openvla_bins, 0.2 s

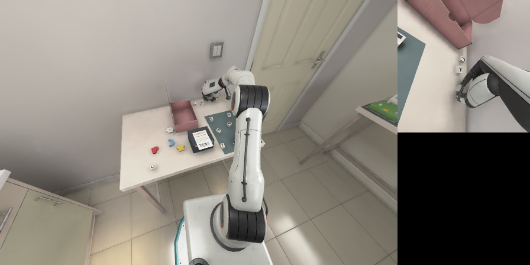R 82 -252 1015, 6 26 96, -99 -10 9, 9, tips 22 44 176, 22 86 178, 10 62 98, -14 57 87, -30 57 79. Base. Camera 633, 0 -65 -76

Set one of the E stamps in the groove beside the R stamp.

128 128 128 128 128 128 0 128 128 128 128 128 128 128 128 126 128 129 126 127 129 126 128 128 128
